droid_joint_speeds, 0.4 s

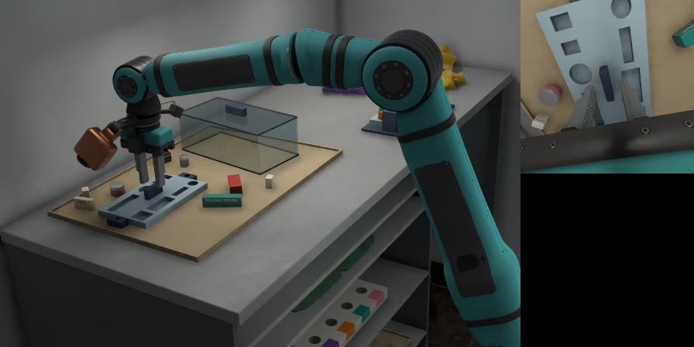R joints -4 16 85 0 79 -82, 817 56 61, 0 0 -100, -100 6 0, 35. Base. Camera -153 1224 735, 47 -78 -41, -87 -49 -6

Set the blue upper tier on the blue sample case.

[0.00, 0.01, 0.05, 0.00, -0.05, 0.00, 0.68, 0.000, 0.000, 0.000]
